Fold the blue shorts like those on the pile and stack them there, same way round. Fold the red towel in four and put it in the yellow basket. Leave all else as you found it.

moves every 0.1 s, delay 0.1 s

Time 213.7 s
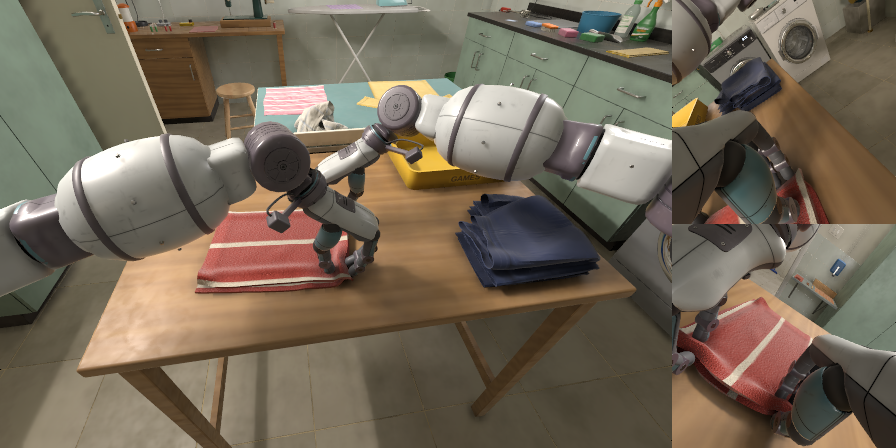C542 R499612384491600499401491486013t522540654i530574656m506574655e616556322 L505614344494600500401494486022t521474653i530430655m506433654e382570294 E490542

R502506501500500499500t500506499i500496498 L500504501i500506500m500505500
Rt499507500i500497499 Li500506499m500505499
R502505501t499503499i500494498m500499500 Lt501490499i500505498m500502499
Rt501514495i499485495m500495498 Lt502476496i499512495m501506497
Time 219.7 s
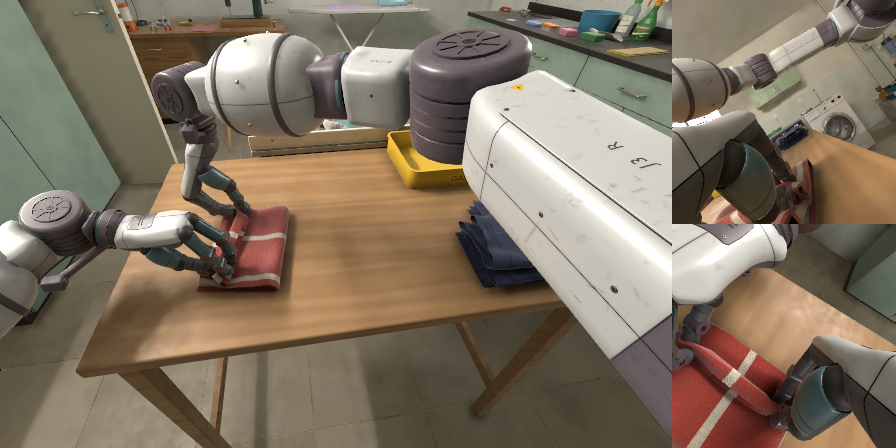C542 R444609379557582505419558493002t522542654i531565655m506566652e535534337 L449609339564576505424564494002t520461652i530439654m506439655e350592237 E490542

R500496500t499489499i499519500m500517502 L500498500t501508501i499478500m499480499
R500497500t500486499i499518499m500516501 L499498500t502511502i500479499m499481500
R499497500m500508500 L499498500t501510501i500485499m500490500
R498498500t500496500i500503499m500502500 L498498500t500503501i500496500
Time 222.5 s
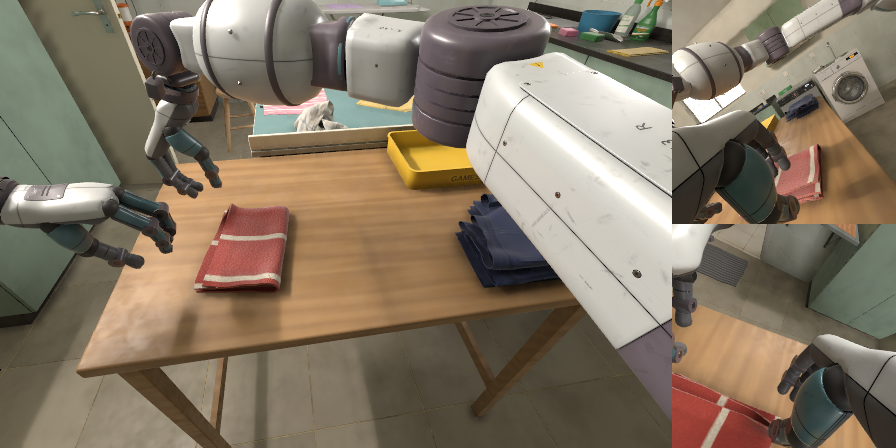C542 R431591379539592496408539510037t521529654i530587654m506587654e536528337 L423592333539591513414541468037t521471653i530413655m506413654e336568220 E490542

R506492503501509505500i500501500m500501500 L490483495497491507500
R507496504501511504500t500498500i500502500m500502500 L489486495498492505500t500501500i500499500m500499500
R506499503501513503500i500501500m500501500 L489487495498493503500t500502500i500499500m500498500
R507499502501514502500t500498500i500501500m500502500 L489487495498494503500i500499500
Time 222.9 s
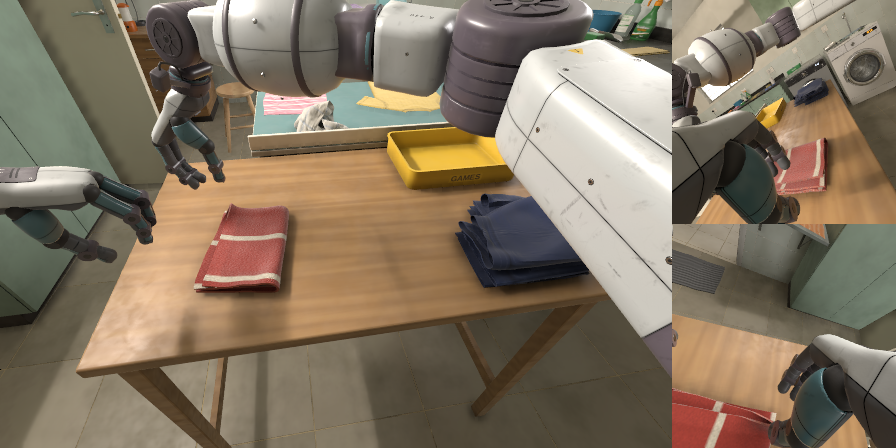C542 R433588380531595491409532528041t521527653i530589654m506589654e546525337 L417585330528595514417531454041t521472653i530411655m505411654e333558213 E490542

R507499502502513502500m500501500 L489487495497493503500i500499500
R509499503502513502500t500498500i500501500m500502500 L490488495497493503500i500499500
R509499503502513503500i500501500m500501500e514491500 L490488495498494504500t500501500i500498500m500499500
R510498503502514503500i500502500m500501500 L490489496498494504500i500499500
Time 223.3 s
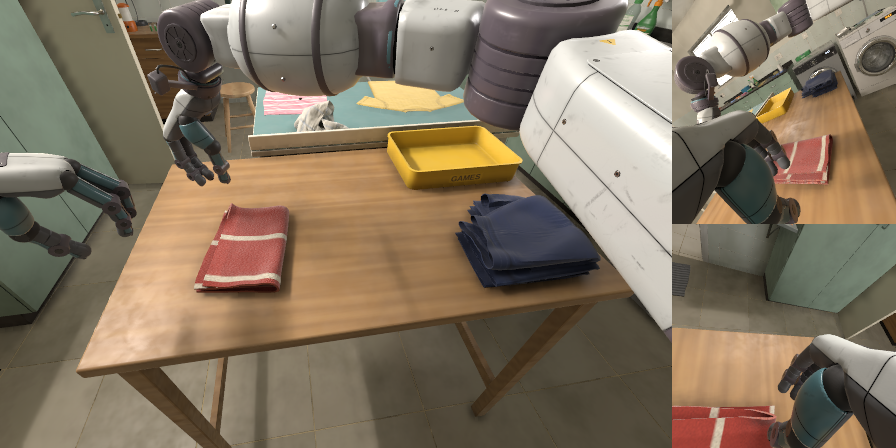C542 R436587381526596488415529544043t521526653i530590655m506590655e550524338 L413580328522597513420526446043t521474653i530410655m505410654e333555210 E490542

R510499502501514502500 L490489496497493503500t500502500i500499500m500499500
R511499503501513502500t500498500i500502500m500501500 L490490496497493503500
R511499503502513502500t500499500i500501500 L491491496498493503500i500499500m500499500
R512499503502513502500t500498500i500501500m500502500 L492491496498493503500
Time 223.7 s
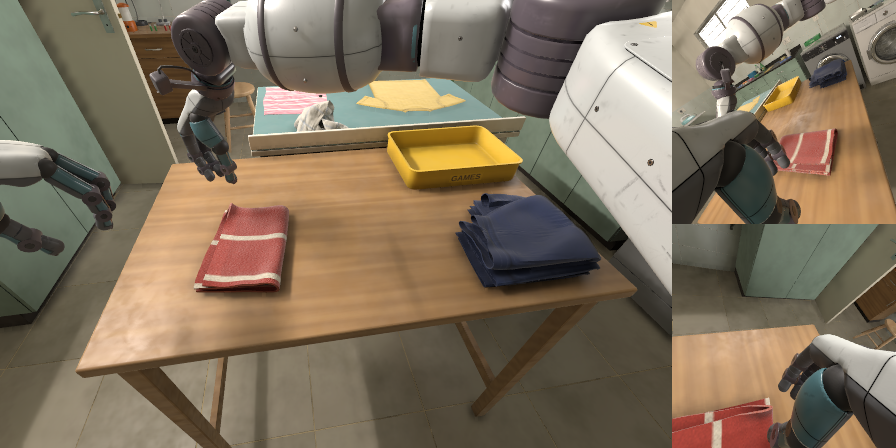C542 R441587382519597486426524563047t521524653i530592655m506591655e559519337 L408575326516598511426519436046t521475653i530409655m505409654e332550206 E490542

R513500502502513502500e515492498 L491491496497493504500t501501500i500498500m500498500
R513500502502514503500t501498500i500501500m500502500e515490497 L491493496497493504500i500499500
R514499503501514502500m500501500 L492494496498494503500t500502500i500499500
R513500502501512502500i500502500m500501500 L493495496498494503500t500501500
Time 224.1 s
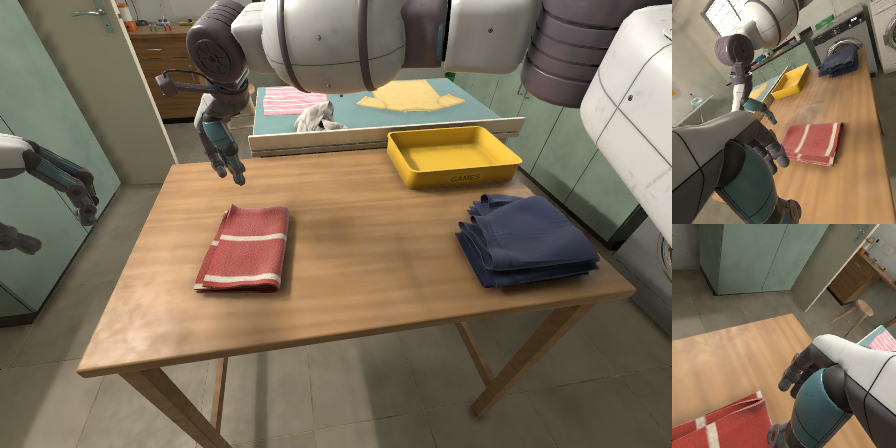C542 R446587384513598485439520576049t521523653i530593655m506593655e564517336 L404573325510599509431513429048t522476653i530408655m505407654e332548205 E490542

R511500502501510502500t500499500i500501500 L494495498498495503500
R509500502501507501500 L496497498498496502500
R505500501501505500500 L497499499
hold
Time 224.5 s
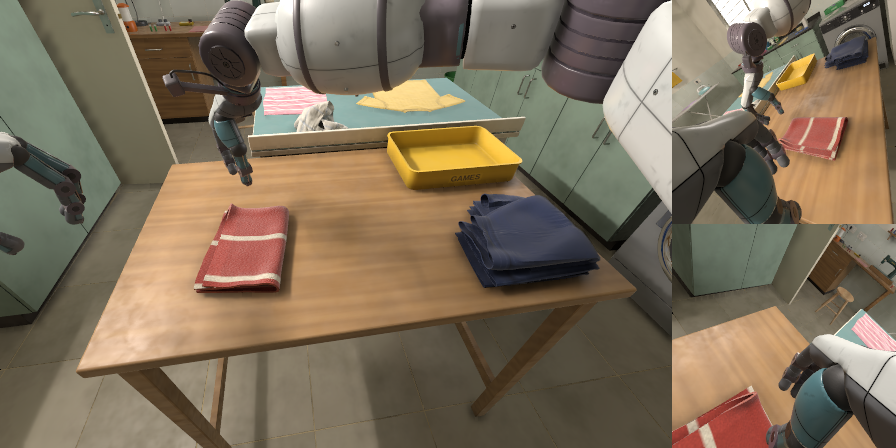C542 R450587384509598485449517584051t521522653i530594655m506594655e568516335 L402571323506600507436509424049t521477653i530407655m505407654e332547204 E490542

hold
R500500500500500500500
hold
hold
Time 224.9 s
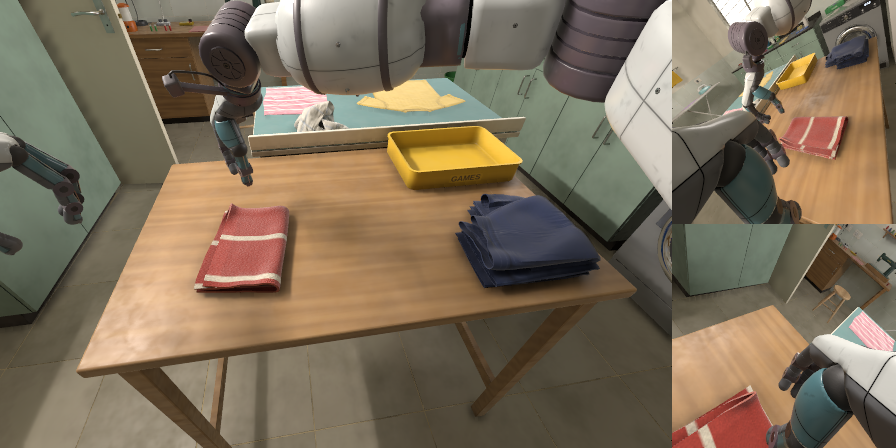C542 R450587384509598485450517585051t521522653i530594655m506594655e569515335 L401571323506600507436509424049t521477653i530407655m505407654e332547204 E490542

R501502500500502500500
R501505500500504500500
R502509499501507500500
R502512498501510500500e498499500
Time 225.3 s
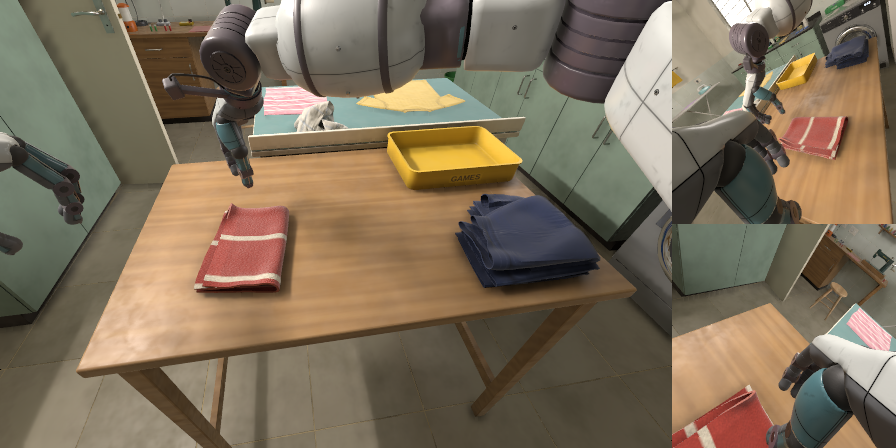C542 R451589384507599485456517588051t521522653i530594655m506594655e569516336 L401571323506600507436509424049t521477653i530407655m505407654e332547204 E490542

R502514497501512501500e498499500
R503515497502513501500e497498500
R503517497502514500500
R503516497502514500500
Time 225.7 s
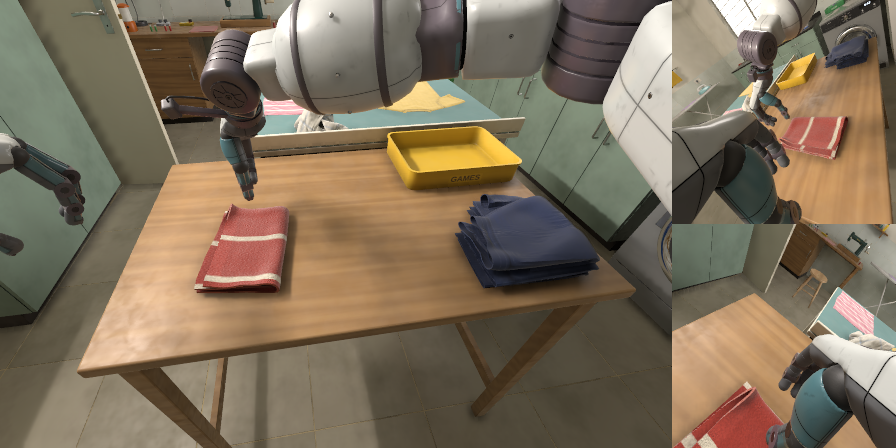C542 R452595383504599486471515595051t521522653i530594655m506594655e568516336 L401571324506600507436509424049t521477653i530407655m505407654e332547204 E490542

R503516497501513500500 L500500500
R502513497501511500500
R501510498501508500500
R501506499501506500500
